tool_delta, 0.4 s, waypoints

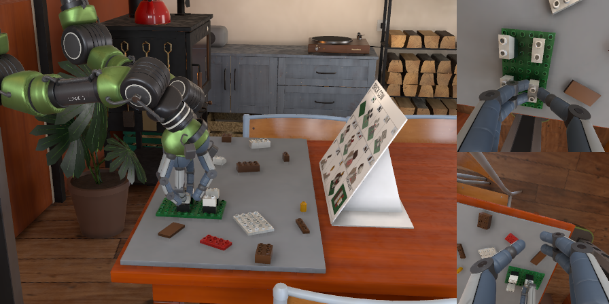R -81 446 1039, 0 100 0, -96 0 -27, 23, tips 0 -21 145, 12 20 147, -12 20 146. L -107 545 1277, 1 99 13, -10 13 -99, 9, tips 0 13 144, 12 -13 147, -12 -13 146. Base. Camera 610, 0 33 95, 100 0 0

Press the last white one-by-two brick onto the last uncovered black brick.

R500500500500500500499t500501499i500500500m500500500 L498501514501500500491t500474486i500526486m500525487 B500500500
